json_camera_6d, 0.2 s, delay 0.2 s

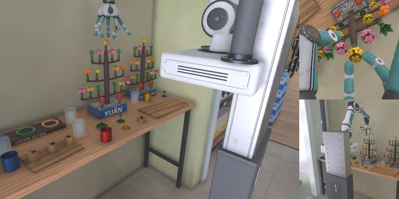R -211 -333 1022, -7 92 38, -78 -29 56, 51, tips 0 -34 146, 111 -36 131, 20 27 146, -20 27 146, -112 -36 130. Base. Camera 500, 5 -94 -34
{"arm": {"position": [-0.211, -0.333, 1.022], "rotation": [-0.627, 0.253, -0.737, -0.776, -0.292, 0.559], "gripper": 0.051, "thumb": [0.000, -0.034, 0.146], "index": [0.111, -0.036, 0.131], "middle": [0.020, 0.027, 0.146], "ring": [-0.020, 0.027, 0.146], "little": [-0.112, -0.036, 0.130]}, "base": [0.000, 0.000, 0.000]}

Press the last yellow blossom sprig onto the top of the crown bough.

{"arm": {"position": [-0.146, -0.292, 0.946], "rotation": [-0.413, 0.366, -0.834, -0.901, -0.300, 0.314], "gripper": 0.084, "thumb": [0.000, -0.052, 0.147], "index": [0.113, -0.037, 0.128], "middle": [0.030, 0.042, 0.146], "ring": [-0.030, 0.042, 0.146], "little": [-0.114, -0.037, 0.128]}, "base": [0.000, 0.000, 0.000]}
